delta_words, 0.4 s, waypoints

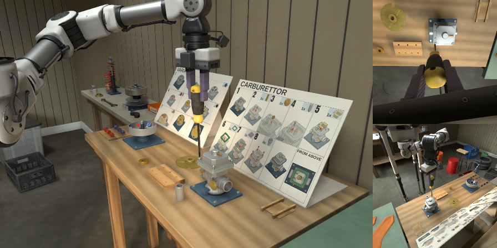R 25 177 768, 1 100 0, 72 0 -69, 31. Base. Camera 462, -1 32 95, 100 3 0

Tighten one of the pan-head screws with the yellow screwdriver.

R down 3 near 1 ccw 44 tipright 1 close 9
